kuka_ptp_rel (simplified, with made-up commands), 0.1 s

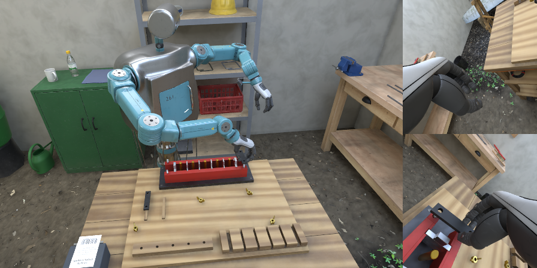R joints 78 19 -90 83 61 -48 24, 530 13 976, 1 0 -100, 68 73 1, 16, tips 16 29 124, 22 61 126, 5 61 125. L joints 49 80 -51 131 52 -66 54, 421 331 1056, 0 0 -100, -100 0 0, 23, tips 15 -28 124, 22 -66 125, 5 -66 125. Torso joints 394. Base. Camera 1002 -763 1716, -57 60 -56, 74 67 -3

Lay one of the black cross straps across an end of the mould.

R: PTP_REL {A1 -0.26, A2 -0.07, A3 0.08, A4 -0.59, A5 0.71, A6 0.56, A7 -1.25}
R: GRIP(1.8)
L: GRIP(23.7)
